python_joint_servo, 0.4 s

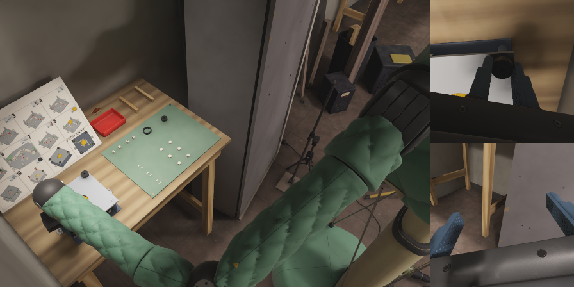R joints -44 21 -20 101 164 -29 -7, 243 -120 693, 80 58 -14, 59 -73 34, 110. L joints 8 61 -2 75 61 -88 -25, 623 856 939, 0 0 -100, 22 98 0, 25. Torso joints 891. Base. Camera -18 894 1983, 44 -45 -78, -69 -72 3
right.servo_j([-0.768, 0.362, -0.344, 1.768, 2.861, -0.511, -0.121])
right.gripper.move(0.110)
left.servo_j([0.131, 1.066, -0.036, 1.306, 1.062, -1.540, -0.432])
left.gripper.move(0.025)
torso.move(0.891)
base.move(0.000, 0.000, 0.000)

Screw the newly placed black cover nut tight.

left.servo_j([0.137, 1.142, -0.147, 1.312, 1.156, -1.464, -1.303])
left.gripper.move(0.000)
